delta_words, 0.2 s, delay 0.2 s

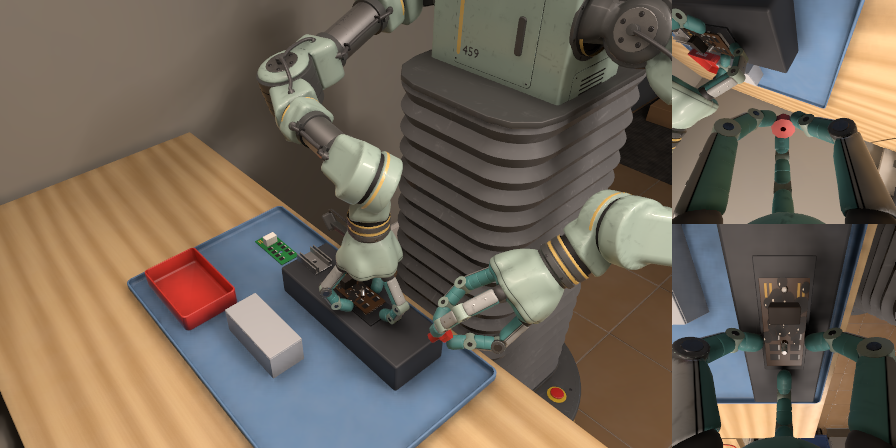R 24 659 626, 0 100 0, 99 0 16, 50, tips 0 -33 134, 29 17 134, -28 17 134. L 118 571 497, -78 62 -5, 58 70 -41, 21, tips 0 17 146, 16 -9 146, -16 -12 146. Base. Camera 725, -3 62 78, 100 4 0

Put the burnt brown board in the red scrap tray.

R right 0 close 6t500500501i500499499m508495498 L right 0 close 15t500493497i487503495m516509491 B500500500
